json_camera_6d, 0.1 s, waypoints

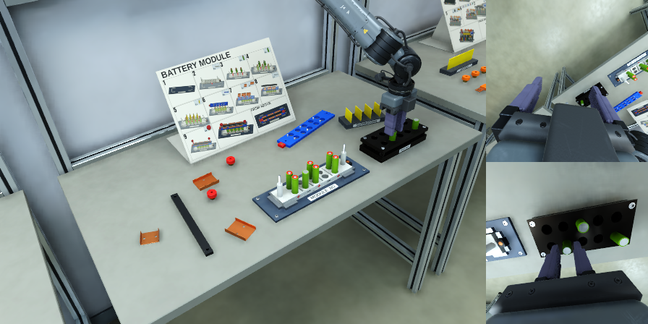R 449 -100 1198, 8 80 59, 83 -38 40, 28. L 573 -167 826, 8 80 59, -95 -13 30, 94. Base. Camera 747, -8 -80 -59
{"right": {"position": [0.449, -0.100, 1.198], "rotation": [-0.547, -0.459, 0.700, 0.833, -0.379, 0.402], "gripper": 0.028}, "left": {"position": [0.573, -0.167, 0.826], "rotation": [-0.312, 0.583, -0.750, -0.947, -0.127, 0.295], "gripper": 0.094}, "base": [0.000, 0.000, 0.000]}

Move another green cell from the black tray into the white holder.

{"right": {"position": [0.450, -0.090, 1.205], "rotation": [-0.552, -0.453, 0.700, 0.828, -0.392, 0.400], "gripper": 0.028}, "left": {"position": [0.573, -0.167, 0.826], "rotation": [-0.312, 0.583, -0.750, -0.947, -0.127, 0.295], "gripper": 0.094}, "base": [0.000, 0.000, 0.000]}
